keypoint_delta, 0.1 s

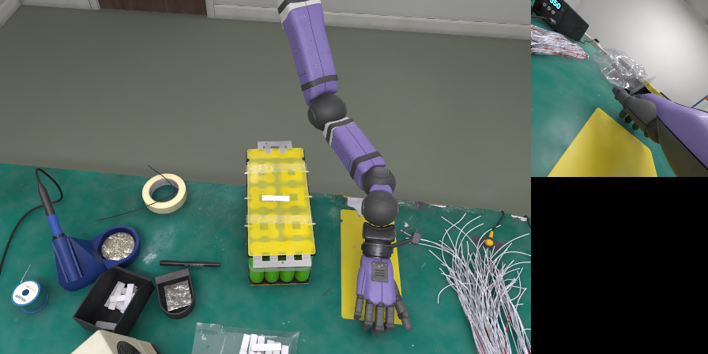R 246 890 306, -4 94 -33, -9 -34 -94, 0, tips 65 96 80, 24 85 110, 5 89 115, -14 83 111, -32 74 96. Base. Camera 883, 1 79 61, 100 -1 0

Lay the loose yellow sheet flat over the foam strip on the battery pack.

R500504500t500500500i500500500m500500500r500501500l500501500 B500500500
